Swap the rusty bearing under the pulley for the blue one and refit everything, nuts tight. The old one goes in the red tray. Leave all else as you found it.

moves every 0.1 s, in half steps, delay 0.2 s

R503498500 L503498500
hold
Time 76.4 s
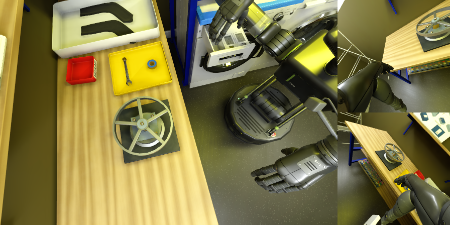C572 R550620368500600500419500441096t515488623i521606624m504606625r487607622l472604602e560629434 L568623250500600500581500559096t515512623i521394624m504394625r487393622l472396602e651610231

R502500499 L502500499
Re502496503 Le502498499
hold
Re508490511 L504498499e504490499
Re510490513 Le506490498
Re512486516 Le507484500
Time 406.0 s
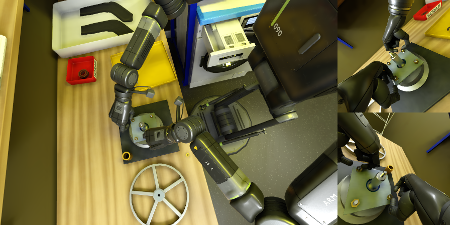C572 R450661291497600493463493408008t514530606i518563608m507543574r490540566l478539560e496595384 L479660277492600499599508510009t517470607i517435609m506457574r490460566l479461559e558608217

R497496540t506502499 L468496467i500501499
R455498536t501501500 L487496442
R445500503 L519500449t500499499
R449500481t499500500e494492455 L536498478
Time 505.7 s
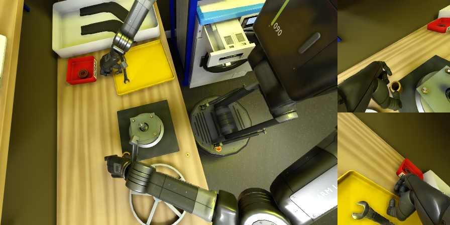C572 R417677362492600498403492475013t517527606i518567608m506544574r490540566l479539560e496585406 L446662257496595530600503506030t516484607i516421608m506457574r490460566l479461559e547602222

R514438499500498500500
R527436503502494499500
R542444503502492499500
R561450505502488499500
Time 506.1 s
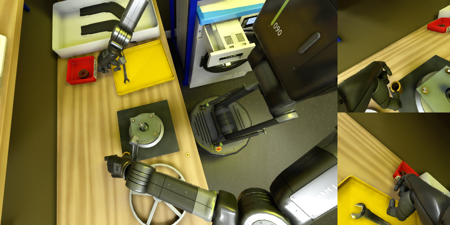C572 R417669362492600498404492475013t517527606i518567608m506544574r490540566l479539560e496578410 L446662257496595530600503506030t516484607i516421608m506457574r490460566l479461559e547602222

R574454505500486497500
R585452507502484496500e531462562
R592448507502482496500e535458561
R599446506502480496500e540458560
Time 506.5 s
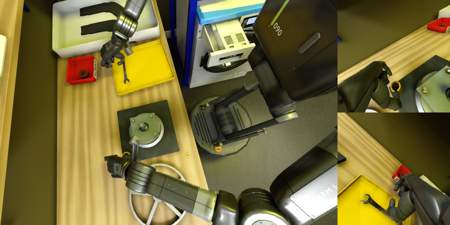C572 R428659363493600498406493468013t517527606i518567608m506544574r490540566l479539560e500571421 L446662257496595530600503506030t516484607i516421608m506457574r490460566l479461559e547602222

R599444506501480494500
R600448508501482494500
R599446506501482494500e556490563
R598448507502482496500e559492556
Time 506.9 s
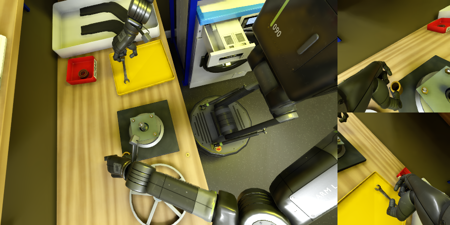C572 R446648364495600499410495456013t517527606i518567608m506544574r490540566l479539560e509563434 L446662257495595530600503506030t516484607i516421608m506457574r490460566l479461559e547603221

R596448509502480496500
R589454506502482496500
R580458503502484496500
R560468503502488496500
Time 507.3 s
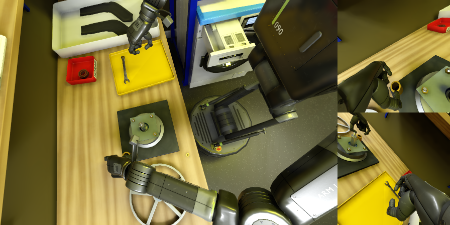C572 R464639366497600499415497447013t517527606i518567608m506544574r490540566l479539560e520561446 L446662257496595530600503506030t516484607i516421608m506457574r490460566l479461559e547602222

R538478501
R520488500500496497500
R510492500
R504496499
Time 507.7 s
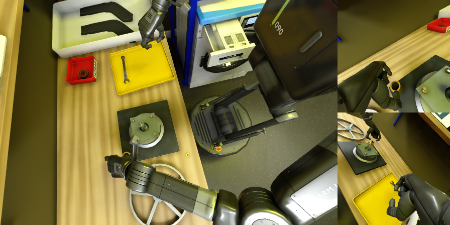C572 R478631367499600500421499439013t517527606i518567608m506544574r490540566l479539560e528560451 L446662257496595530600503506030t516484607i516421608m506457574r490460566l479461559e547602222

hold
hold
hold
hold
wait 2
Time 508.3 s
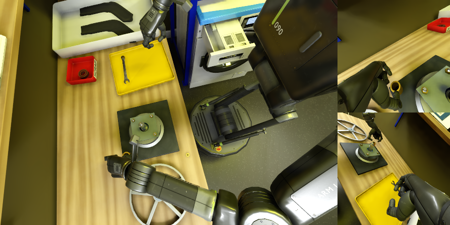C572 R479631367500600500422500438013t517527606i518567608m506544574r490540566l479539560e529560452 L446662257496595530600503506030t516484607i516421608m506457574r490460566l479461559e547602222

R502498499
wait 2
R502498499 L503512498
L505528496
L506538498
L503534498
L502522499
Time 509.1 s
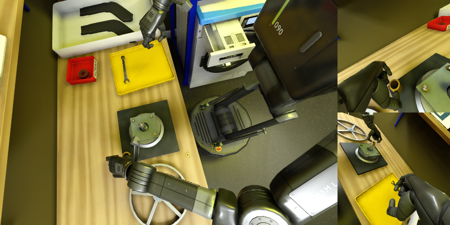C572 R479631367500600500422500438013t517527606i518567608m506544574r490540566l479539560e529560452 L446666257496595530600503506030t516484607i516421608m506457574r490460566l479461559e547603223

hold
hold
hold
Lt500496499i500505500
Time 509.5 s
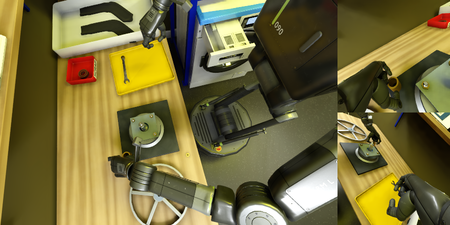C572 R479631367500600500422500438013t517527606i518567608m506544574r490540566l479539560e529560452 L446669257495595530600503506030t516484607i516421608m507457573r490460566l479461559e546605225

hold
Lt501495500i501504500
Lt501496500i501505500
Li501505500
Lt499503500i500505500
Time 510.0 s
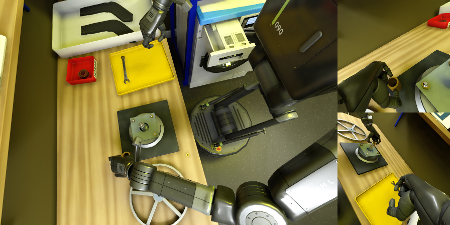C572 R479631367500600500422500438013t517527606i518567608m506544574r490540566l479539560e529560452 L446669257495595530600503506024t516480607i516426608m507457573r490460566l479461559e546605225

Li500505500
Li501505500
Lt500501500i501505500
Lt500497499i500502499
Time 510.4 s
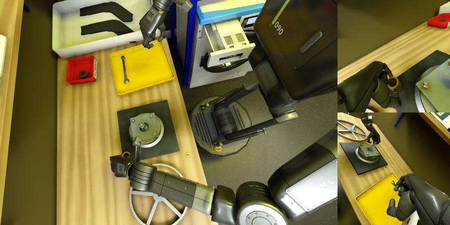C572 R479631367500600500422500438013t517527606i518567608m506544574r490540566l479539560e529560452 L446669257495595530600503506021t516480607i517432608m507457573r490460566l479461559e546605225

Lt501494498i500503497m500500499r500500498l500500498
Lt501490498i501506496m500500497r500500497
Li501507496m500500497r500500497l501500497
Lt500491497i502511496m500500497r500500497
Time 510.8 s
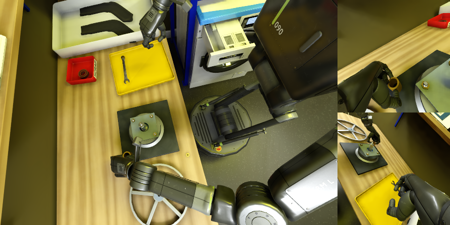C572 R479631367500600500422500438013t517527606i518567608m506544574r490540566l479539560e529560452 L446669257495595530600503506019t516480607i518435608m507457573r490460566l479461559e546605225

Lm500500497r500500497l501500498
Lt499493497i502511496m500500497r500500497l500500498
L503500498m500500497r500500497l500500498
L503498498
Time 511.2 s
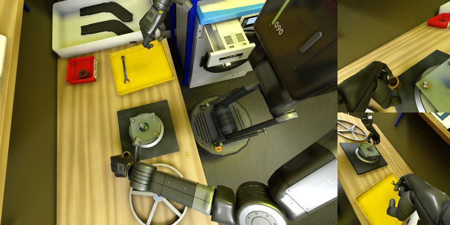C572 R479631367500600500422500438013t517527606i518567608m506544574r490540566l479539560e529560452 L446669257495595530600503506017t518477607i518434608m507457568r490460561l479461556e546605225

L503486498m500500497r500499498l500499498
L503466498
L502438499t498496497i501508497m500499498r499499498l500499498
L502416499t499499498i501506498
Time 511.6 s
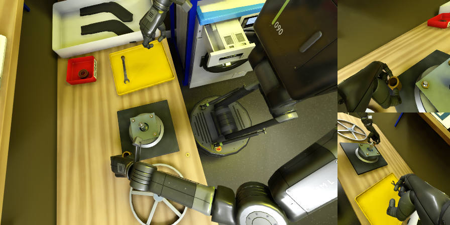C572 R479631367500600500422500438013t517527606i518567608m506544574r490540566l479539560e529560452 L446669257496595530600503506017t517477607i518433608m507457565r491460559l479460554e547605224

L502398499t499498498i501508497m500499499r500499499l500499499
L500392500t499497498i501509497r500498499
L501404502t499495498i501510496e495458476
L504420502t499494497i502510495
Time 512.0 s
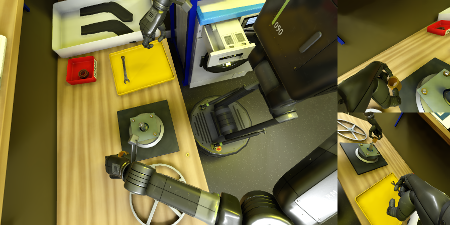C572 R479631367500600500422500438013t517527606i518567608m506544574r490540566l479539560e529560452 L447657257495595530600503506017t516477607i517433608m507456563r490459557l478459552e548600220

L511442512t500493497i502511495
R502496499 L518456524t500493496
L527476540
L534488552
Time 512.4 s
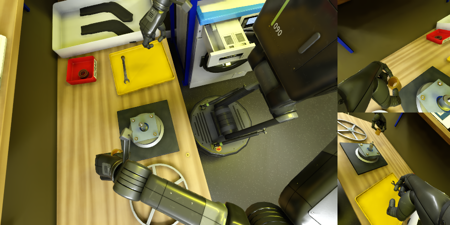C572 R479631367500600500422500438013t517527606i518567608m506544574r490540566l479539560e529561452 L447638258495595529600503506017t516477607i517434608m507455562r490457556l478458551e547593216

L544498569
L551498582
L553496585
L548498574
